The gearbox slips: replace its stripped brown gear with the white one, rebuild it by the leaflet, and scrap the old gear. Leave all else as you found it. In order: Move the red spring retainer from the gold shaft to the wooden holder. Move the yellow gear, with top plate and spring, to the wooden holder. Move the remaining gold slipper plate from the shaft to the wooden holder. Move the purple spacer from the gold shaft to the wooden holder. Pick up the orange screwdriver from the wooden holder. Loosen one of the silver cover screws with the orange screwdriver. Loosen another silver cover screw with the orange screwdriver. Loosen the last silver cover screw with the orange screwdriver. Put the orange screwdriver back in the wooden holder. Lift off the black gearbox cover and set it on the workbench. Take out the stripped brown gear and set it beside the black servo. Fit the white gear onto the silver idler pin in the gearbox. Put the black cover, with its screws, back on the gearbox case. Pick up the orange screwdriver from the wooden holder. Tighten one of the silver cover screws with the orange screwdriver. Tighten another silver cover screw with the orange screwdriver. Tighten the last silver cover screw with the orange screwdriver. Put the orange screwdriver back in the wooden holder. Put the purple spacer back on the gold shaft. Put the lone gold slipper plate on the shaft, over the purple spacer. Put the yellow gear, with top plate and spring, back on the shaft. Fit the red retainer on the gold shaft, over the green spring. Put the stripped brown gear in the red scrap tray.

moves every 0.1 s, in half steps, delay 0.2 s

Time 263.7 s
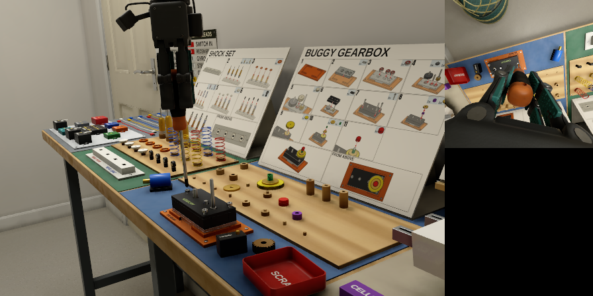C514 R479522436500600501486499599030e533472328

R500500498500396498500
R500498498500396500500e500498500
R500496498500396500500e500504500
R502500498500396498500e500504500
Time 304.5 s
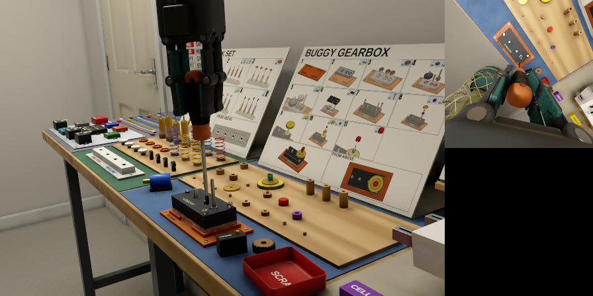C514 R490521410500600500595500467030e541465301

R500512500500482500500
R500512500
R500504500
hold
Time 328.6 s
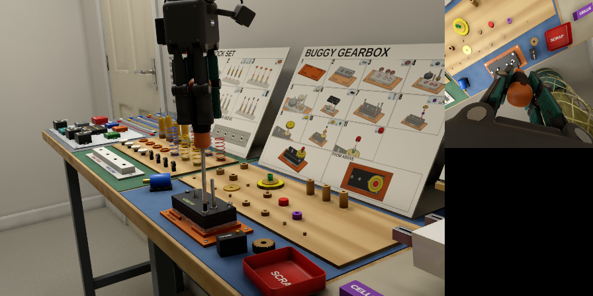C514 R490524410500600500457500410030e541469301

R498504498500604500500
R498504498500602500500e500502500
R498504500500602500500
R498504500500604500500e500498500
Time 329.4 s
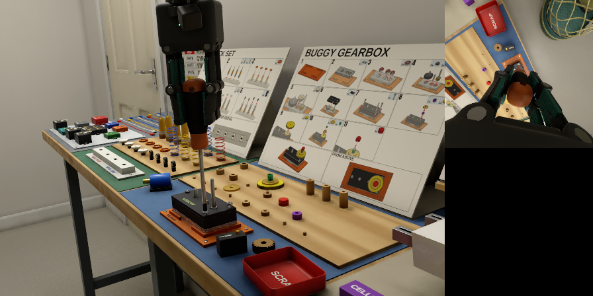C514 R489524409500600500409500540030e541468301

R498504502500604500500e499502504
R498504502500604502500
R498504502500590500500e502502498
R498504502500572500500
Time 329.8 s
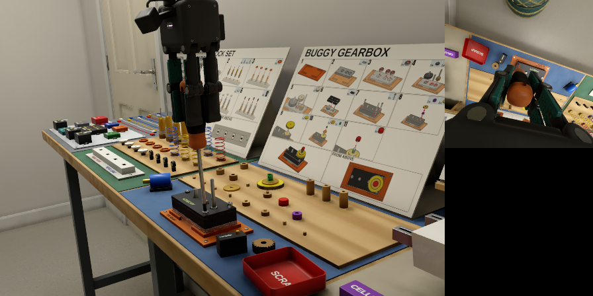C514 R488524410500600500454500589030e541468302

R498496500500544500500
R500488500500514500500
R500486498500468500500e501500496
R500490498500424500500e501506496
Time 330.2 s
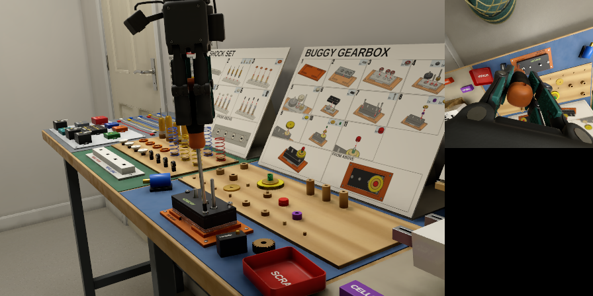C514 R488524410500600500506500600030e541467302

R500498498500400500500e501506496
R502498500500396498500e500500500
R500498500500396498500e502502498
R500498500500396500500
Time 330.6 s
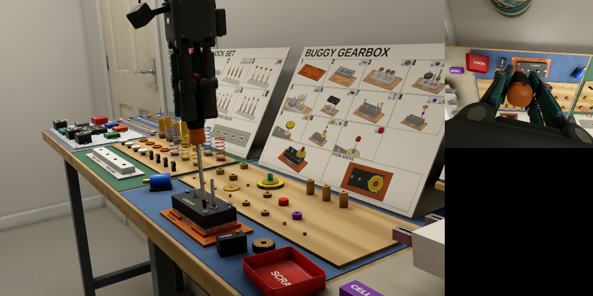C514 R488523410500600500461500592030e541468301

R502500498500398500500e501506496
R502500500500398498500
R502500500500398498500e500502500
R500500502500398500500e500504500
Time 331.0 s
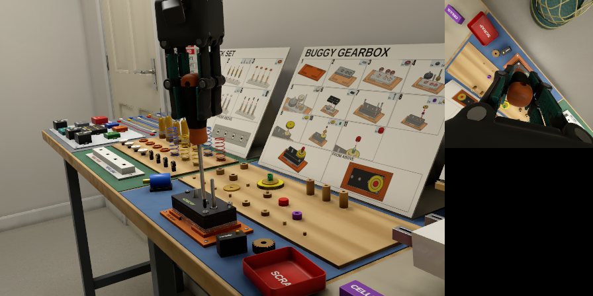C514 R489522409500600500405500530030e541468301

R500500502500396500500e500506500
R502498502500396498500e502502498
R500500502500396498500e500506502
R500500502500396500500
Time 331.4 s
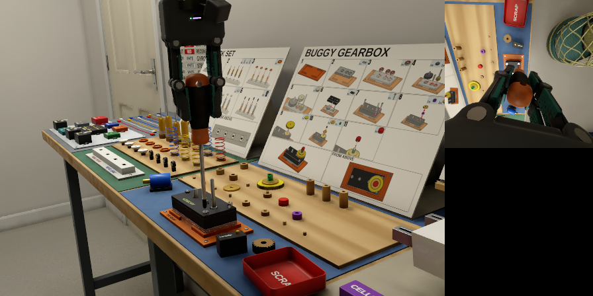C514 R489522410500600500407500464030e541469301

R498500502500396500500e500500500
R500498502500396500500e500504500
R500498502500398500500e499506504
R499498504500396500500e500504502
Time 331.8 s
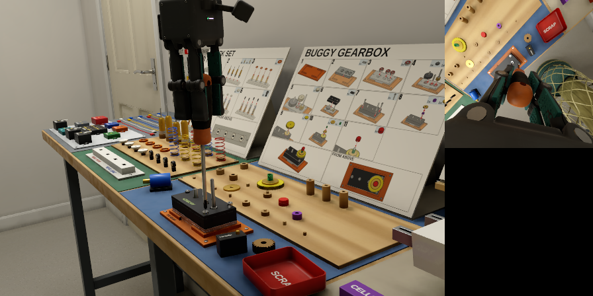C514 R490523410500600500460500409030e541469301

R496500503502396500500
R496502503502396498500e500500500
R498500502500396498500e499504504
R498498500500396500500e497506507
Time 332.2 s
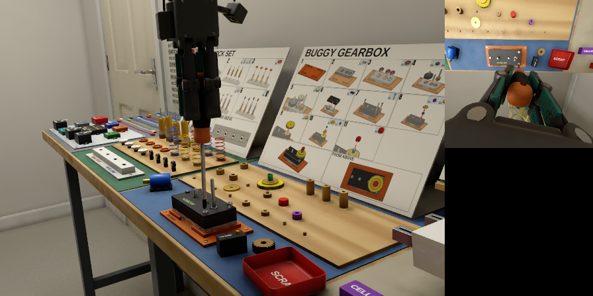C514 R490523410500600500535500406030e541469302

R496496503500396500500e499502504
R496498501500408500500
R498500500500426500500e500498500
R498506500500456500500
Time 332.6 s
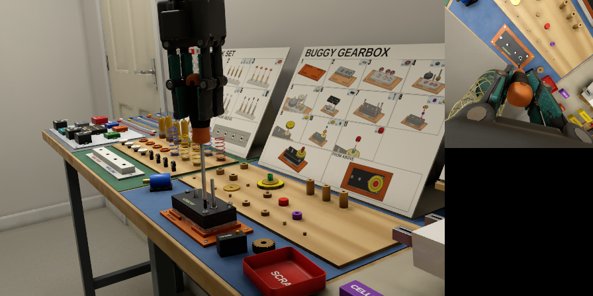C514 R489523411500600500591500458030e541470302

R500512500500482500500
R500512500
hold
hold
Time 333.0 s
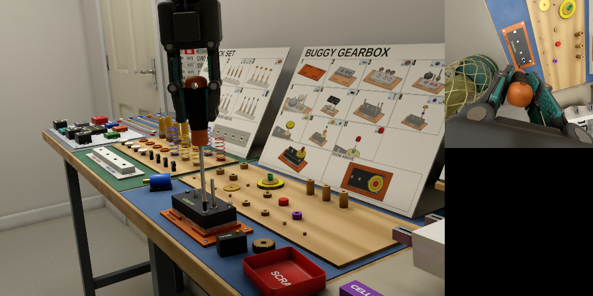C514 R489524411500600500600500493030e541470302

hold
R500504500500544500500e500510502
R502506502500586500500
R502506502500604500500e500506502
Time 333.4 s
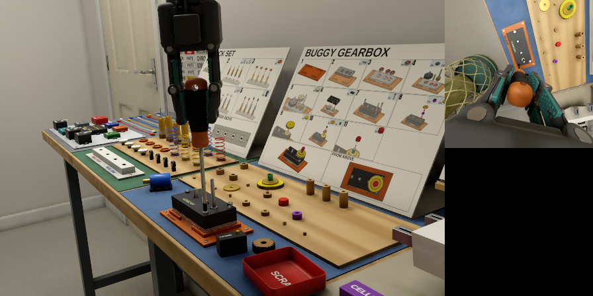C514 R489524411500600500600500493030e541470302

R502506500500606500500
R502506498500606500500e501502496
R504506497500606502500e501506496
R502506498500606502500
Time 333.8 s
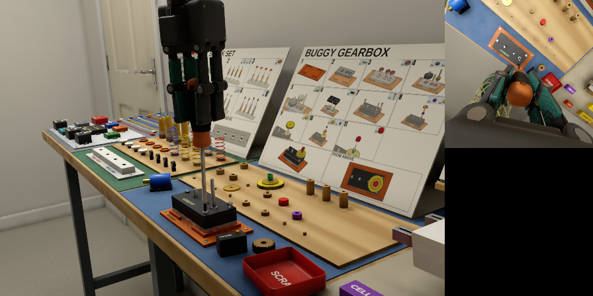C514 R490524411501600500565500424030e541471302

R500506498500606500500e502504498
R499506496500606500500
R499506496500606500500e501506496
R499506496500606502500
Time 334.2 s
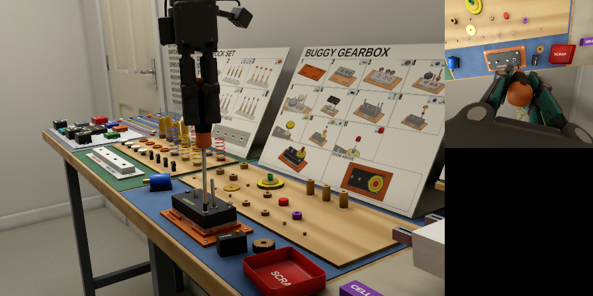C514 R490524410500600500503500400030e541471302

R498506498500606500500e500500500
R496506499500604500500e500502500
R496506499500602500500e500506500
R496506499500602500500
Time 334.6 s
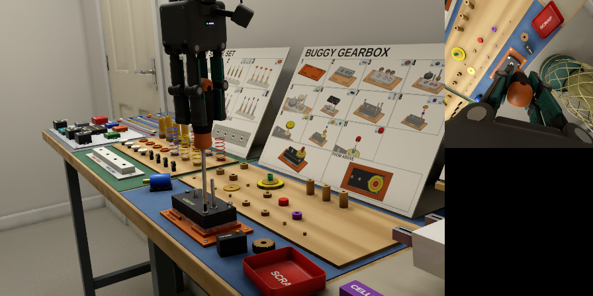C514 R490524409500600500432500427030e542470301

R496506501500602500500e502502498
R496506501500600500500
R496506501500602500500
R496506501500602500500
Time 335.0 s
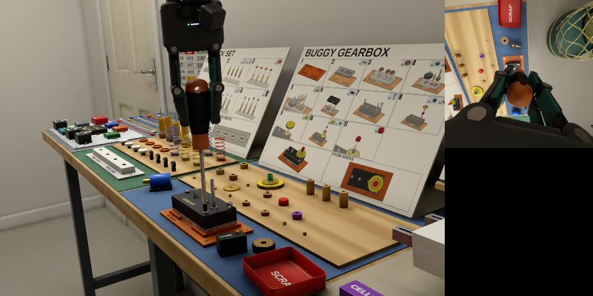C514 R489524409500600500400500493030e542470301

R496506501500604500500e500516502
R496506503500604500500
R498506502500606500500e500510502
R496506503500606500500
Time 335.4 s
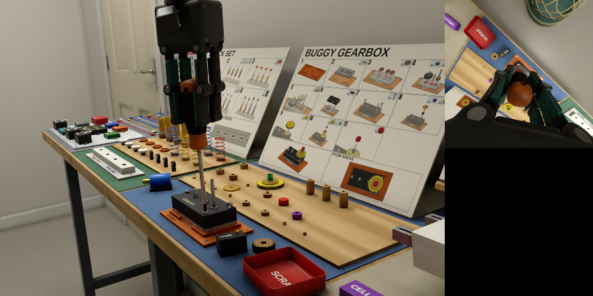C514 R488524409500600500429500570030e541470301

R496506503500606500500e499502504
R499506504500608500500e499504504
R501506504500606502500e500504500
R501506504500606502500e502504498
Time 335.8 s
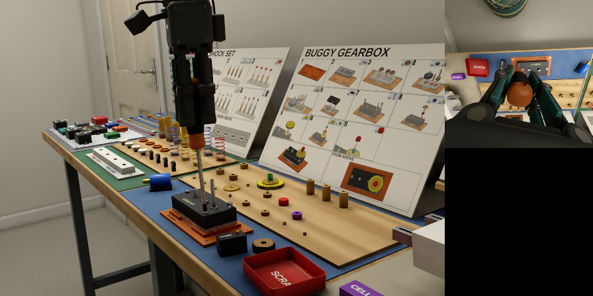C514 R488524410501600500489500599030e541469302

R500506502500588500500
R500506502500548500500
R500506500500516500500
R500500500500498500500
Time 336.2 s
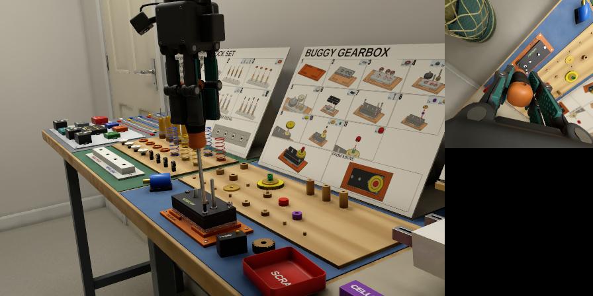C514 R488524410500600500557500582030e541469303

hold
hold
hold
hold
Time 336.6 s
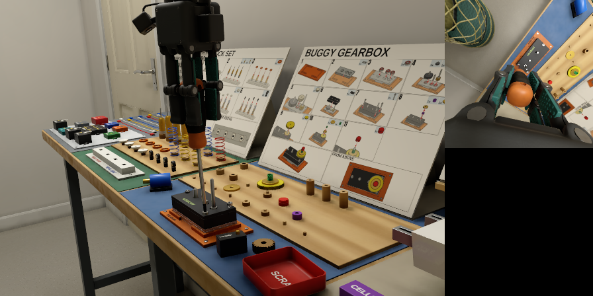C514 R488524411500600500560500580030e541469302

hold
R498500500
R498498500500498498500
R498496500
R500496500500500500500
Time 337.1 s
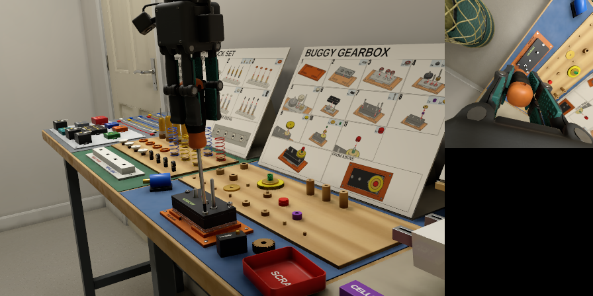C514 R488524411500600500560500580030e541469303

R500496500500502500500
R500496500
R498494500500498500500
hold
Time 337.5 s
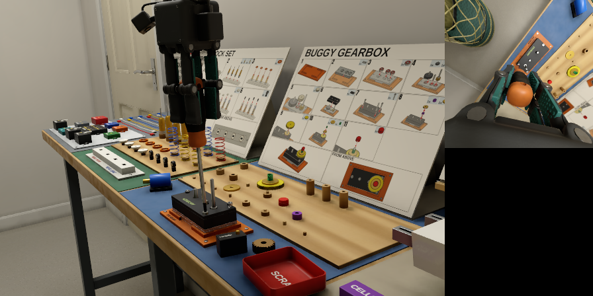C514 R488524411500600500560500580030e541468303

R498498500500500500500
hold
hold
R500492500
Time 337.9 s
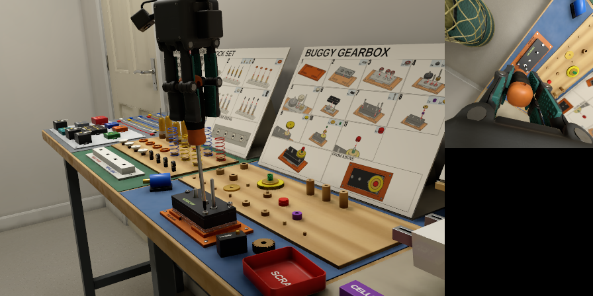C514 R488523411500600500560500580030e541468303

R500484500500496500500
R500486500500472500500e500500500
R502494500500446500500e500506500
R504498499500422500500
R506498499500406500500e501502496
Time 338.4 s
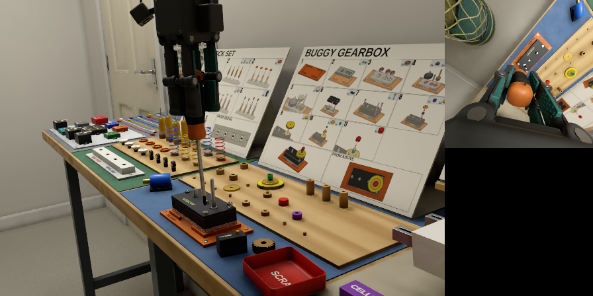C514 R488521411500600500552500585030e541467303

R505498497500400498500
R506498499500400498500e501502496
R508496500500398500500e501506496
R508498498500398500500e500506498
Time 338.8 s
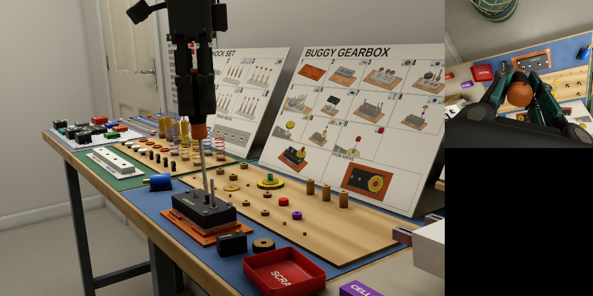C514 R490521410500600500480500598030e541467302

R508496500500398500500e501502496
R506498501500398498500e501502496
R509496502500398498500
R508498500500400500500
